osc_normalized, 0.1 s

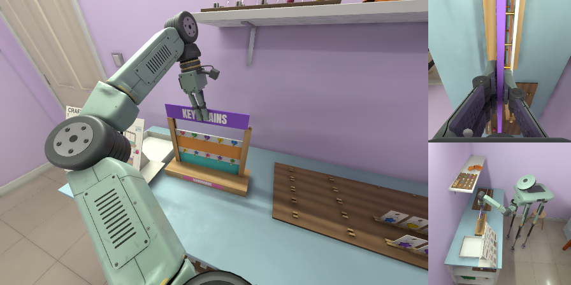R 715 68 334, -6 -21 -98, 96 -28 0, 5. Base. Head 3 36. Camera 243 5 554, 81 4 -59, 5 -100 0

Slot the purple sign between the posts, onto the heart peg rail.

[0.052, -0.012, -0.004, 0.000, 0.000, 0.000, 1.00, 0.000, 0.000, 0.000, 0.000, 0.000]
